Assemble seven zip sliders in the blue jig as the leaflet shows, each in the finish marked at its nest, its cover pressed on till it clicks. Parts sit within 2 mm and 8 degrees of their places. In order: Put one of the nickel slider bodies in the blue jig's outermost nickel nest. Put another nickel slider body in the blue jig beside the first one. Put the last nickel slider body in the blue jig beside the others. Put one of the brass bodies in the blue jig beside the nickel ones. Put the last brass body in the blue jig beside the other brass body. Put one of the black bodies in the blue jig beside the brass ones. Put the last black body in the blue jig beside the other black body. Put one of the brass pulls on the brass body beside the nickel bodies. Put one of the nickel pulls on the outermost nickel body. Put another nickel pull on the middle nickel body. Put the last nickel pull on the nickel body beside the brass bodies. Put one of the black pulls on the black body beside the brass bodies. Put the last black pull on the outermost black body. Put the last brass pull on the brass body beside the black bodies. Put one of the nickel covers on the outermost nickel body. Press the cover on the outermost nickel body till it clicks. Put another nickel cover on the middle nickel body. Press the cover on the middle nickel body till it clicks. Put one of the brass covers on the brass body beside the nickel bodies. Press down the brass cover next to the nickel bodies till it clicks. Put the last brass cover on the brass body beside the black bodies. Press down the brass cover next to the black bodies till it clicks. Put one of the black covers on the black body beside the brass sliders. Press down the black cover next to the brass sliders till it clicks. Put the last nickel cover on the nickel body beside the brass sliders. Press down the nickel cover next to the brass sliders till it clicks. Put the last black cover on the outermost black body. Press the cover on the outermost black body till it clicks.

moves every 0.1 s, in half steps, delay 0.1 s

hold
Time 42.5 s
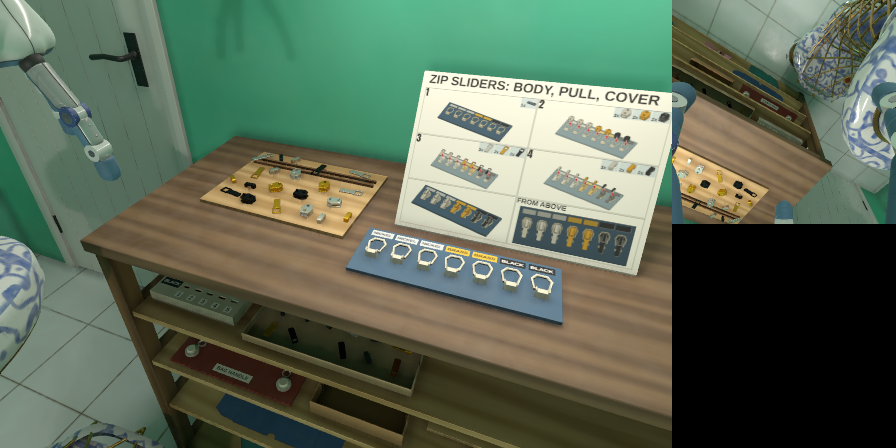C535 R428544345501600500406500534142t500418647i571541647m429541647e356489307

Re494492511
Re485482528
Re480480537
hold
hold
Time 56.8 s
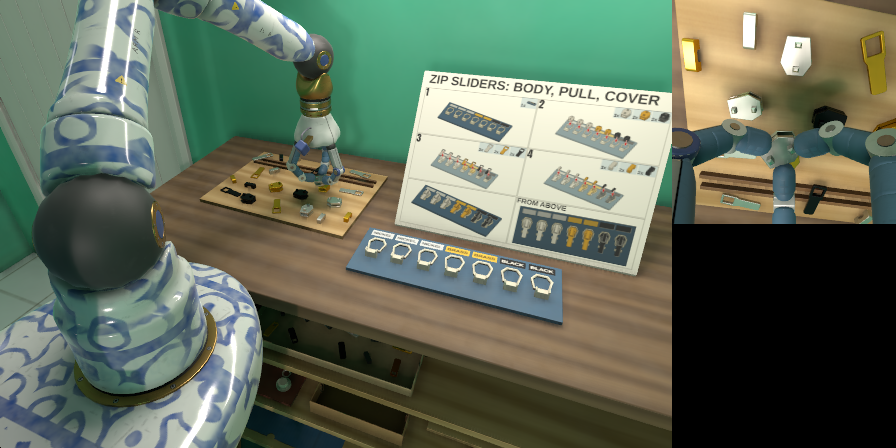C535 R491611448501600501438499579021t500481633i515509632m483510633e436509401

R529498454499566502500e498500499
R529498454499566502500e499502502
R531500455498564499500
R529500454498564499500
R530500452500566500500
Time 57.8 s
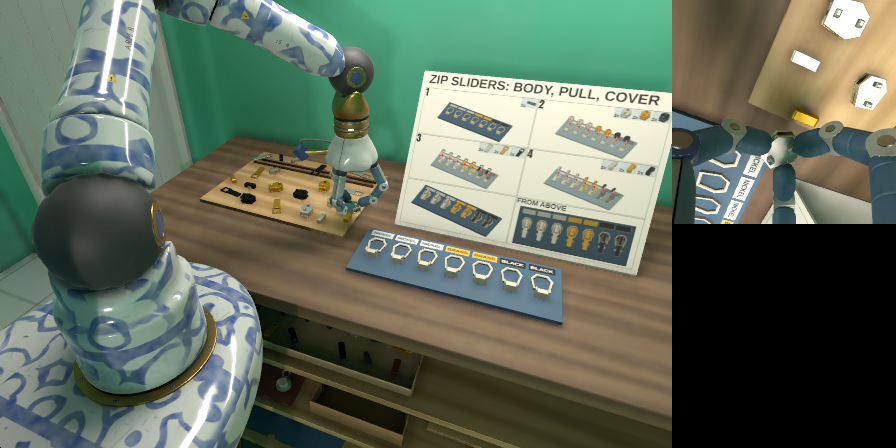C535 R508611422500600500558499582021t500481633i515509632m483510633e438511402

R529504454498566499500e513514511
R529504454498564499500e514516511
R527506458500564500500e516518512
R524510465500564500500e516520512
R517510473500554500500e513518511
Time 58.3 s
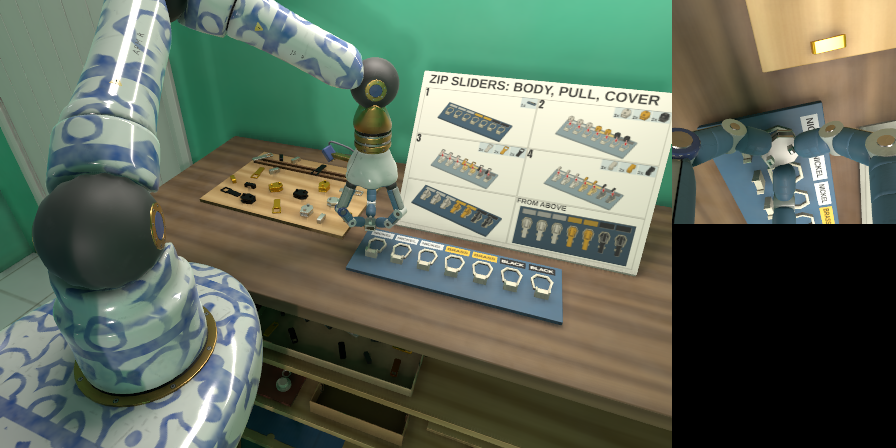C535 R515612411500600500593500537021t500481633i515509632m483510633e441514405

R511508481500542500500e509514509
R505504489500524500500
hold
hold
hold
R501510503505496498500t500504497i499498499m504496497
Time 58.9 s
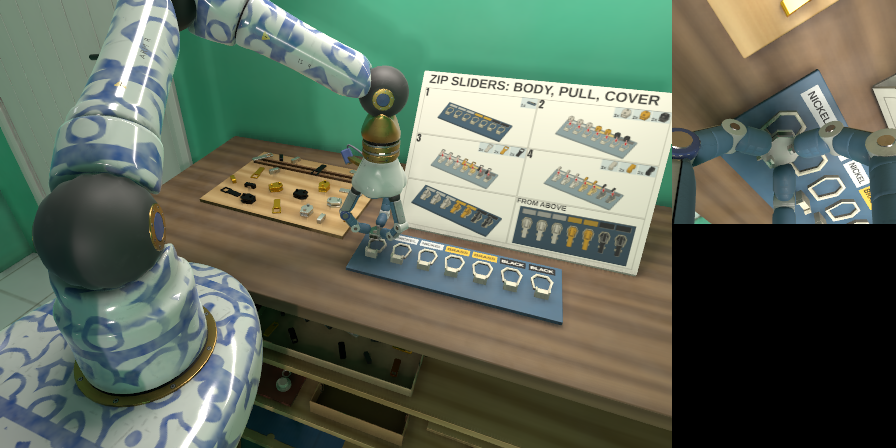C535 R517614408500600500599500512021t500481633i515509632m483510633e443517407

R503520504511496496500
R502522501511496496500
R500520500508498497500
R500514500505498498500
R500510500
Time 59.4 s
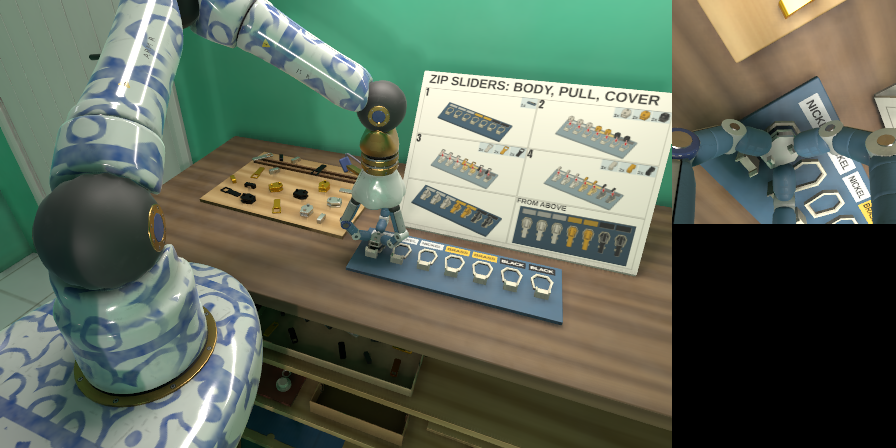C535 R517618409502600507599497514021t500481632i515508632m483510633e445516406

R500506500
Rt500503498i499499499m503497498
Rt500501500i499500500m501499500
Rt500499500i500501500m499500500
Rt500498500i501501500m499501500
